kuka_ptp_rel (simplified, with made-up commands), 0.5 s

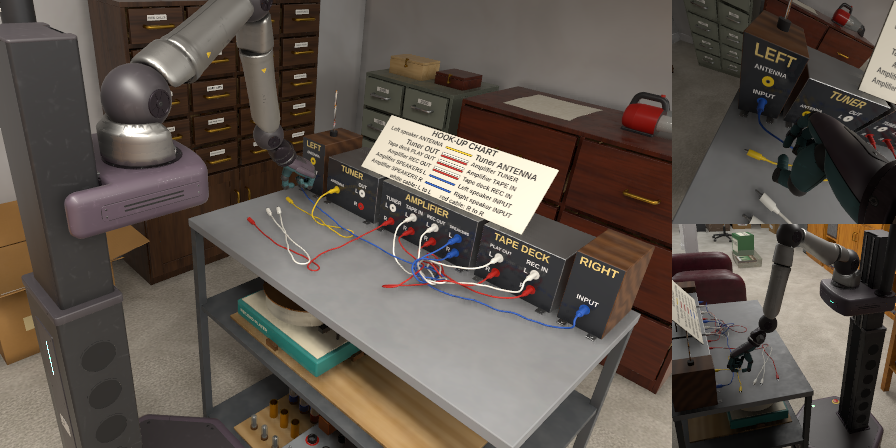R joints -17 65 4 97 33 -24 2, 592 184 59, 7 24 -97, 96 -26 0, 3, tips 18 33 105, 19 60 106, 6 43 73, -10 40 65, -21 39 59. Torso joints 821. Base. Camera -349 -902 697, 64 62 -46, 72 -69 6

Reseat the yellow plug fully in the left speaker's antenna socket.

PTP_REL {A1 -0.89, A2 0.13, A3 -0.41, A4 -0.66, A5 1.04, A6 0.46, A7 -0.29}
GRIP(10.8)
SET_ring({ring_x -1.0, ring_y 0.0, ring_z 0.8})
